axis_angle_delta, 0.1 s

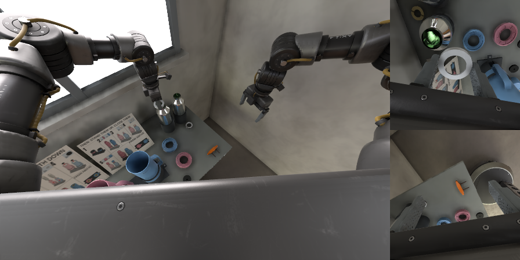R 498 -298 364, 0 0 -100, -91 -41 0, 110. L 592 158 345, 0 0 -100, -96 -30 0, 53. Base. Camera 118 -6 874, 49 -3 -87, -6 -100 0

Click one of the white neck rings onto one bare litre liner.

right position: -0.1 0.2 0.1; rotation: -0.89 -0.46 0.00 0.1
left position: -0.2 0.2 0.1; rotation: -0.24 -0.74 0.62 0.2; gripper: 4.3
base: 0.6 0.0 -1.6
